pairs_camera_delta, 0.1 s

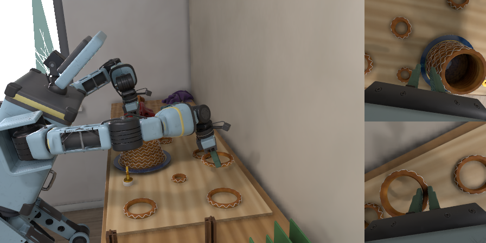R 136 159 1305, 37 89 28, -4 31 -95, 15. L -195 20 1549, 26 91 32, 6 31 -95, 24. Base. Camera 652, -4 -95 -32

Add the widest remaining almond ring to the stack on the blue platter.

R: position x=-40 y=-33 z=+5 rotation rx=+0.1 ry=-3.0 rz=-1.0 grip=-5 | L: position x=-17 y=-10 z=+52 rotation rx=-0.6 ry=-5.2 rz=+0.8 | base forward=+0 left=+0 turn_left=+0.0
